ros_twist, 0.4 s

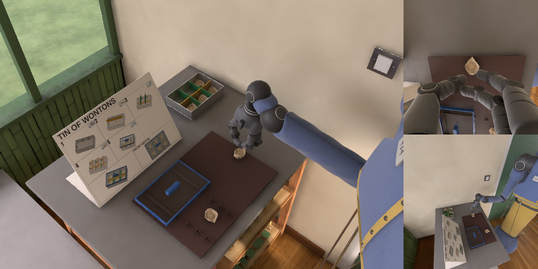R 470 -468 101, 14 -5 -99, -82 55 -15, 4, tips 0 -21 177, 15 21 178, -15 -10 161. Base. Camera 417 464 1171, 14 -65 -74, -98 -21 0

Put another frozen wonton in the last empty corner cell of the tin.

twist: {linear: {x: -0.006, y: 0.001, z: -0.004}, angular: {x: 0.03, y: -0.02, z: -0.17}}
gripper: {position: 0.002}
thumb: {thumb_x: 0.000, thumb_y: 0.000, thumb_z: 0.000}
index: {index_x: 0.000, index_y: 0.000, index_z: 0.000}
middle: {middle_x: 0.000, middle_y: 0.000, middle_z: 0.000}
cmd_vel: {linear: {x: 0.000, y: 0.000}, angular: {z: 0.000}}
